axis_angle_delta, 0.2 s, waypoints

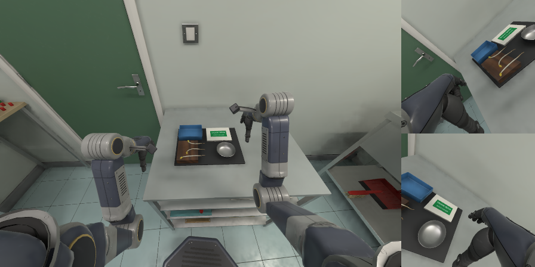R 553 -160 201, 0 0 -100, 100 0 0, 96, tips 15 -12 123, 21 106 124, 4 106 125, -13 107 122, -28 104 102. L 419 245 147, 0 0 -100, -100 0 0, 72, tips 15 12 123, 16 -105 124, 6 -44 78, -10 -41 69, -22 -39 64. Base. Camera 114 6 615, 69 5 -72, 7 -100 0

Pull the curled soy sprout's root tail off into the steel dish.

right position: 0.0 0.0 0.0; middle: 0.0 -0.1 0.0
left position: 0.0 0.0 0.0; rotation: 0.91 0.32 -0.26 0.1; gripper: 7.1; thumb: 0.0 0.0 0.0; index: 0.0 0.0 0.0; middle: 0.0 0.0 -0.4; ring: 0.0 0.0 -0.3; little: 0.1 0.1 -0.4
base: 0.0 0.0 0.0
